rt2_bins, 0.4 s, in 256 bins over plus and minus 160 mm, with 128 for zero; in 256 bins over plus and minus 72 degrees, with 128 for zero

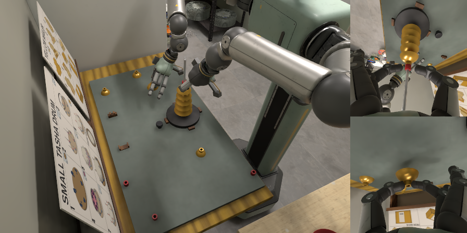R 534 -219 962, 52 -7 -85, 20 98 4, 12, tips 0 -17 129, 23 88 140, 0 13 131, -23 88 141. L 441 4 1099, 11 -52 -85, 96 27 -4, 23, tips 0 21 129, 23 -94 136, 0 -19 131, -23 -92 137. Base. Camera 731 629 1680, -23 -63 -74, -94 34 0

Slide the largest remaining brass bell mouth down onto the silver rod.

0 113 141 185 128 128 153 255 128 131 126 128 124 130 128 125 126 128 128 129 152 191 113 128 129 142 207 128 128 128 128 125 126 128 128 128 128 123 125 128 128 128
